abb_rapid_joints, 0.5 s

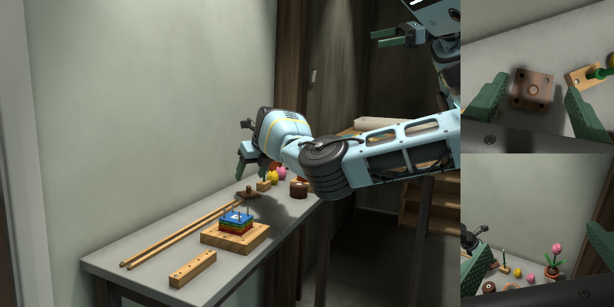R joints 76 76 20 142 -96 79 23, 387 -320 480, 94 29 -17, 33 -90 30, 110. L joints 97 8 -61 69 -130 72 17, 680 -16 70, 43 -31 -85, -58 -81 0, 68. Torso joints 363. Camera 234 955 362, 46 -86 -21, -88 -47 1
T_ROB_R: MoveAbsJ [75.9,75.8,20.4,141.8,-96.4,78.9,23.2], vmax, fine, tool0;
T_ROB_R: g_MoveTo 110.0;
T_ROB_L: MoveAbsJ [96.5,7.8,-61.5,69.2,-130.4,71.9,16.5], vmax, fine, tool0;
T_ROB_L: g_MoveTo 67.7;
Set_torso [363.4];

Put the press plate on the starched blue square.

T_ROB_L: MoveAbsJ [95.4,7.9,-61.9,68.5,-130.9,70.5,16.0], vmax, fine, tool0;
T_ROB_L: g_MoveTo 31.6;
